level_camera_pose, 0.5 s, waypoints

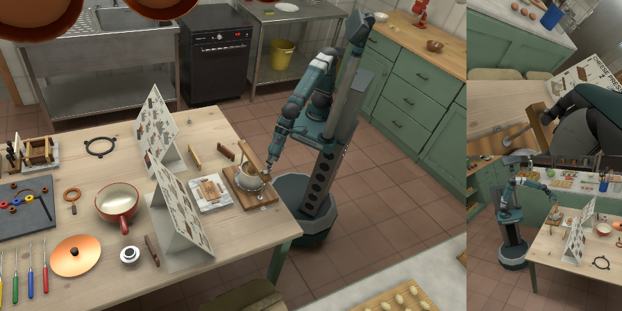R 258 985 1030, -1 100 0, -54 -1 -84, 32, tips 15 14 125, 14 79 125, 7 43 74. Base. Camera 1201, 6 68 73, 100 -8 0
R564746507499600500446499416032t500500500i500500500m500500500 B500500500

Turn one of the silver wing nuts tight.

R561746497500600501445500417032t500499500i501499500
